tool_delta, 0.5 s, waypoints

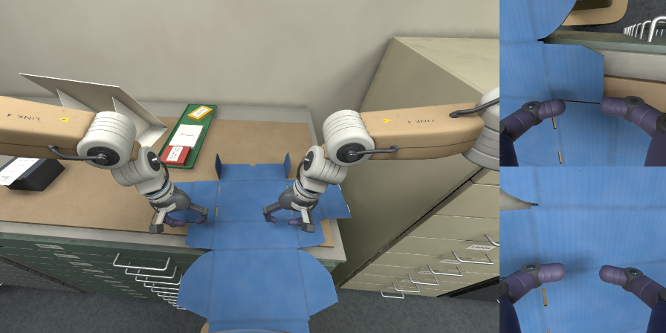R 88 504 269, -24 97 0, -97 -24 0, 32, tips 0 -25 130, 0 23 130. L -161 504 266, 24 97 0, -97 24 -1, 32, tips 0 24 130, 0 -24 131. Base. Head 0 46. Camera 555, 0 72 69, 100 0 0

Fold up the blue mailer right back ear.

R498494535500501499501t500500500i500500500 L502514537491499499499t500501501i500501500 B500500500 E499500
